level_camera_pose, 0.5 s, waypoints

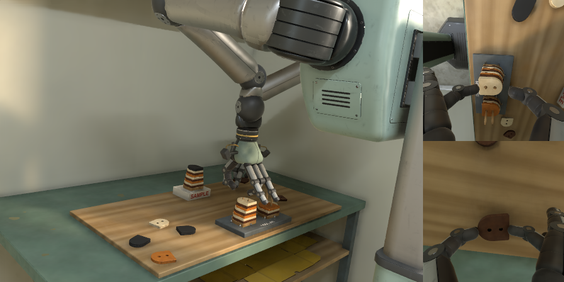R 153 395 1406, 0 100 0, -52 0 -85, 45, tips 0 -33 129, 23 92 138, 0 30 131, -23 92 137. L 115 328 1042, 1 100 -1, -68 2 73, 45, tips 0 33 129, 23 -100 132, 0 -30 131, -23 -100 131. Base. Camera 444, 2 18 98, 100 -10 0
R538599601500600500448500415045t500500500i500500500m500500500r500500500 L529582511501600499432502573045t500500500i500500500m500500500r500500500 B500500500

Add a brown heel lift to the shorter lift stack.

R542580578501600500489500401030t500507497i500493504m500487496r500493504 L502598498501600501452500588041t500498500i500498498m500501500r500497496
